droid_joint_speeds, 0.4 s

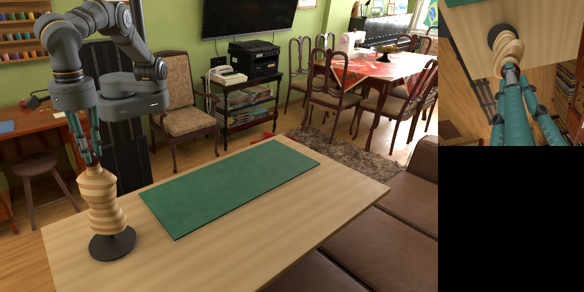R joints -39 86 39 63 -26 92 162, 493 -227 1138, 3 -1 -100, 84 55 2, 27. Torso joints 866. Base. Camera 1221 -324 1526, -71 51 -49, 58 81 -1

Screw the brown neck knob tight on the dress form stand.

[0.01, -0.01, 0.01, -0.01, 0.00, 0.00, 0.00, 0.67, 0.000, 0.000, 0.000, 0.000]
